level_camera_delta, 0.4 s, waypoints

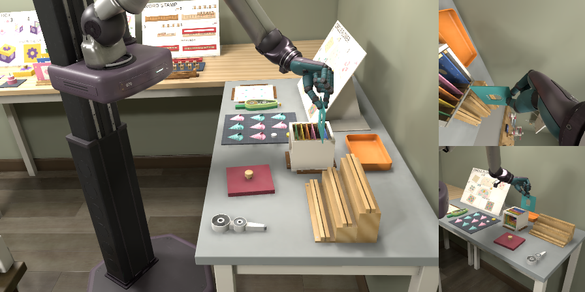R 234 452 954, 4 66 -75, 98 -17 -10, 0, tips 15 40 124, 17 51 126, 6 45 63, -10 42 56, -22 42 51. Base. Camera 669, -4 50 86, 100 8 0

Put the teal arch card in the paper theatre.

R512511569t501511496i502490496m500500500r500500501l500500500 B500500500
